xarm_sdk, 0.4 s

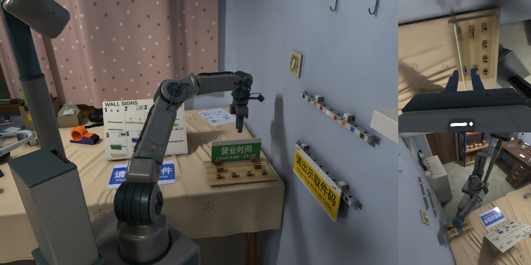R 691 123 213, 2 5 -100, -66 -75 -5, 29. Base. Camera -275 -578 763, 64 63 -43, 69 -72 -3
arm.set_servo_cartesian([691.0, 122.7, 212.9, -177.2, 0.9, -41.3])
arm.set_gripper_position(221)
base.move(0.0, 0.0, 0.0)

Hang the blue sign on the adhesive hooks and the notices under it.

arm.set_servo_cartesian([696.4, 134.9, 176.6, -177.5, 1.2, -38.3])
